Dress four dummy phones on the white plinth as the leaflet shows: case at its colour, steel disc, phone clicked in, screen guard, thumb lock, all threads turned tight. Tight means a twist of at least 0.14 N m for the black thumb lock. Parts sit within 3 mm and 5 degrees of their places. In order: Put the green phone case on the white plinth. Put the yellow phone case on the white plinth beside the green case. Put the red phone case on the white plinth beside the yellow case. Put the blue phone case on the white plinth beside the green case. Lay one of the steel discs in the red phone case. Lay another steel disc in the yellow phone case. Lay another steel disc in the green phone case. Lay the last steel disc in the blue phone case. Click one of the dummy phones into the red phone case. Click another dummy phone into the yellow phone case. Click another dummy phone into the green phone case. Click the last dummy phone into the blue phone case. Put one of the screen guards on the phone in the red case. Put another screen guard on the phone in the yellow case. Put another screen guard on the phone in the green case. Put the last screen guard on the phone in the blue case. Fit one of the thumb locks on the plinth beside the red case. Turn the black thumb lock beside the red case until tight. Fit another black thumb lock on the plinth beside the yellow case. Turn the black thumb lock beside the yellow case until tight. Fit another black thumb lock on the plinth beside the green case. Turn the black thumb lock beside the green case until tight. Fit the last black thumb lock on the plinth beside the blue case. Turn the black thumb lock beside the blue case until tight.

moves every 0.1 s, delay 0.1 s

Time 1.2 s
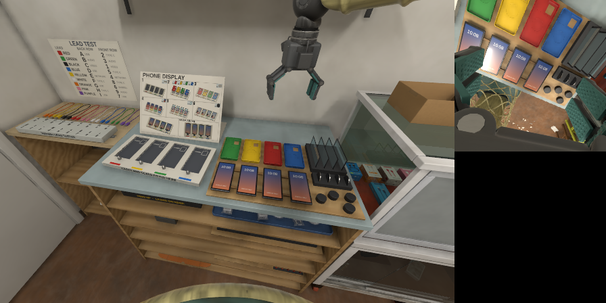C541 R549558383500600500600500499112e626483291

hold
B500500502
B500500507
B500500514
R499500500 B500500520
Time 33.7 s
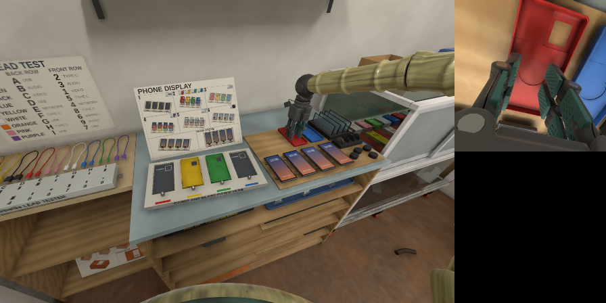C541 R580624430500600499595500532036e627523328

R507493489500500500540
R506496491500500500540
R502498497500500500537
hold
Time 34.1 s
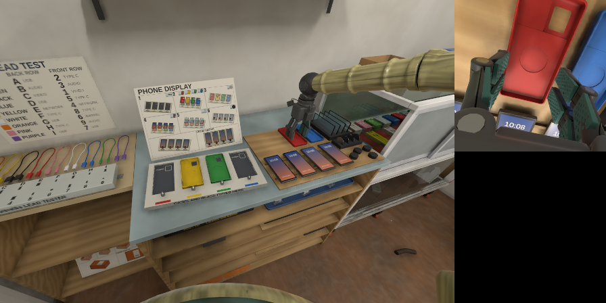C541 R582622427500600500595500532079e630522325

hold
hold
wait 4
R500504499
R499510499
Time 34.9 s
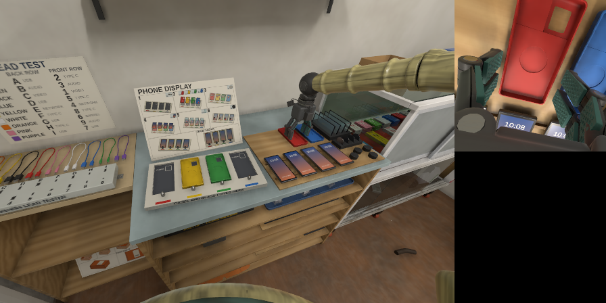C541 R583623427500600500595500532079e630522325

R499512500501500500500
R499510501
R500505500
hold
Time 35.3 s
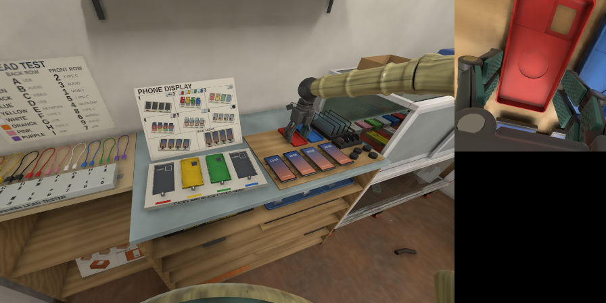C541 R582627427500600500595500532079e629523326

hold
R499499499500500500491
hold
hold
hold
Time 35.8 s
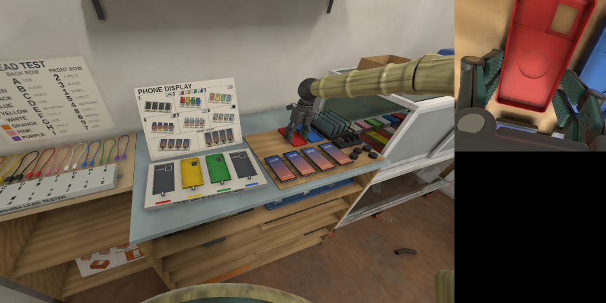C541 R582627427500600500595500532075e630523326

hold
hold
R496490498
R489479495e499491495
R474473488e496485494
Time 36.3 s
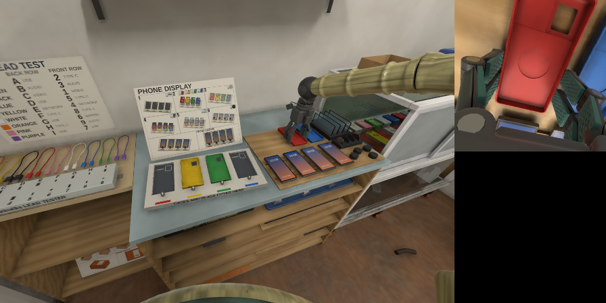C541 R580623426500600500595500532075e629521324

R460475481e490480495
R451484477500501500500e485480499
R447493475e482484502
R446499474499501501500e480486505
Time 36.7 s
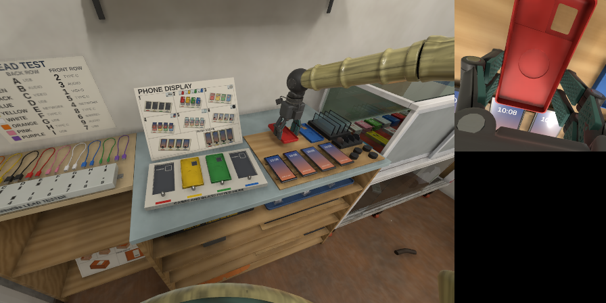C541 R561616417501600501595499531075e624513324

R445500474499501501500e478486506
R445499474e476486507
R446499474500501500500e474487507
R446500474e472488507
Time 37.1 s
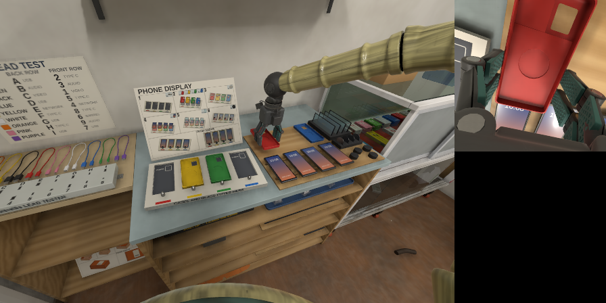C541 R538616406501600501596499529075e613507326

R446500474e470489508
R447500475499501501500e469489508
R447500475e467489508
R446500474500501500500e465490507
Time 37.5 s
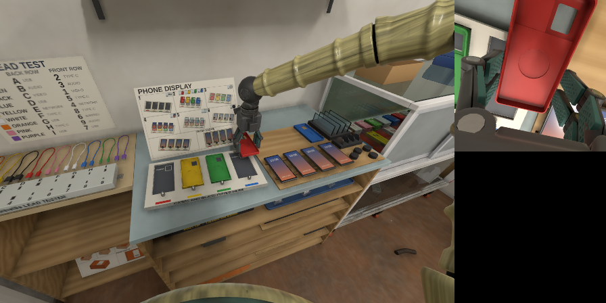C541 R515616395500600500596500528075e599501330

R446499475500501500500e463490506
R446499474500501501500e462491506
R446499474500501501500e461492505
R446500475e459493504
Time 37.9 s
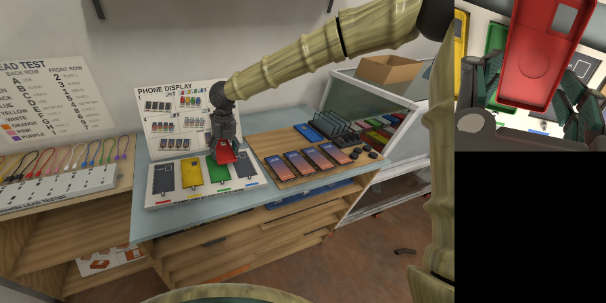C541 R491616383500600500596500526075e582497332

R446500475500501500500e458494504
R447500474e458495503
R446500474500501501500e457496501
R446499475e457497500
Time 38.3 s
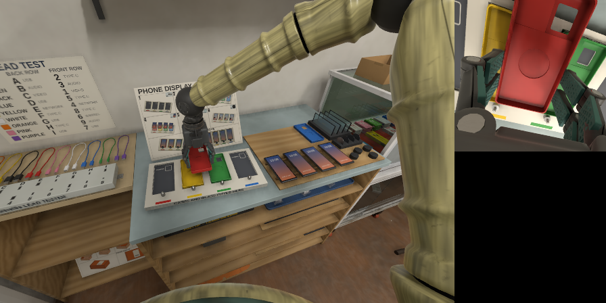C541 R468616372501600500597499525075e563494333

R447500475500501501500e457498499
R450503476e458501499
R456507479e461503499
R467508484e470504500
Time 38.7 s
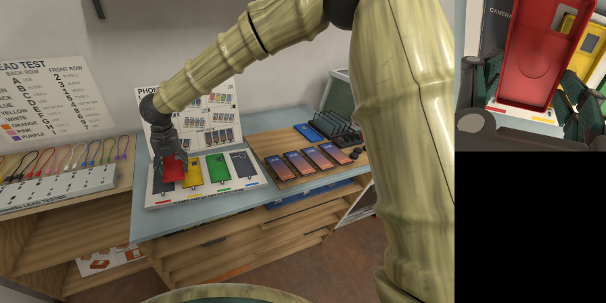C541 R447617362500600500597500524075e544494333

R480509490500501500500e481504501
R491505495e491503501
Re498501500
R500499500
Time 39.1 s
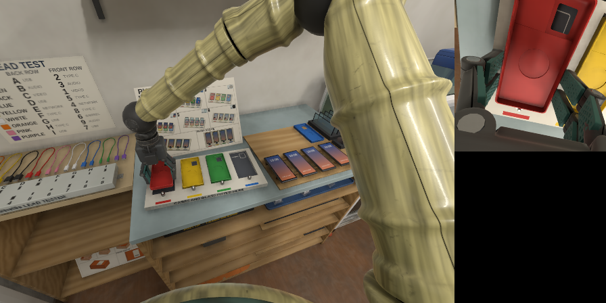C541 R441620359501600500597499523075e538495333

hold
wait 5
R501500500
hold
hold
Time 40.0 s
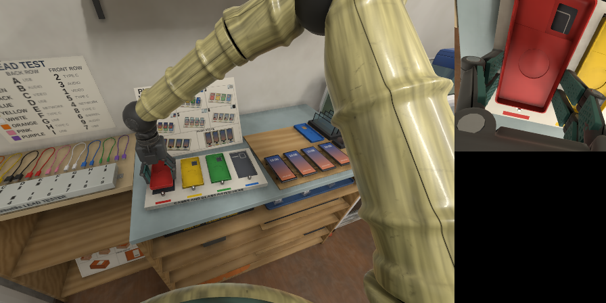C541 R442620359500600500597500523075e539495333

hold
R500504498499500501500
R501507497
R501508498
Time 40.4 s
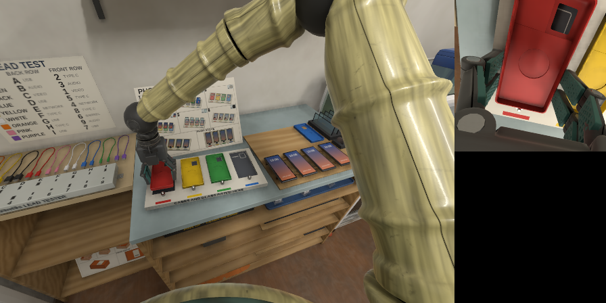C541 R442622359499600499597501523075e539496333

R500507499
R500506499
R500505500
R500505500
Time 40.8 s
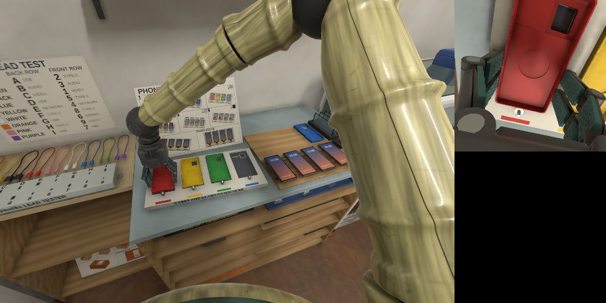C541 R442624359500600499597501523075e538497334

R500504500
hold
hold
R500500500500500500510
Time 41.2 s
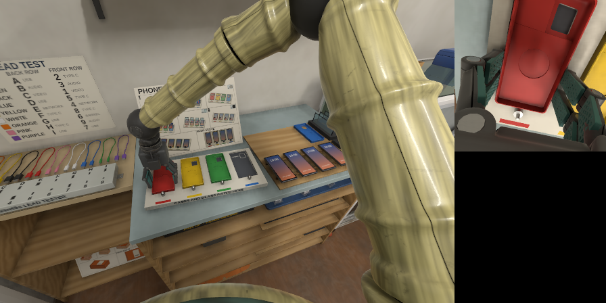C541 R442625359499600499597501523075e538497334

R500500499500500500508
hold
R500500500
hold
hold
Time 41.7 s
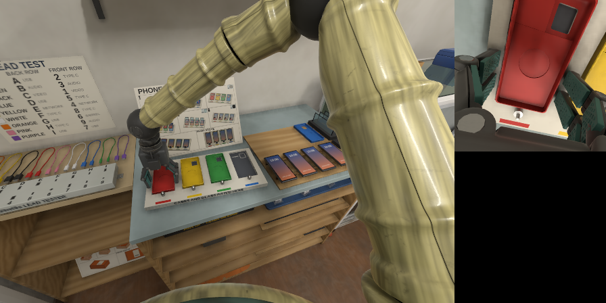C541 R442625359499600499597501523084e538497334

hold
R504490501
R510479504
R525473511500499500500e532490497
R539475518e544493499
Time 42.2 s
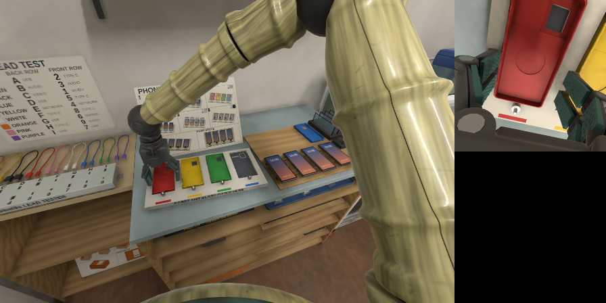C541 R445620360499600499597501524084e545494333

R550485524e548496500
R553495525500499500500e547500500
R553499524e545503500
R554500525e544504499
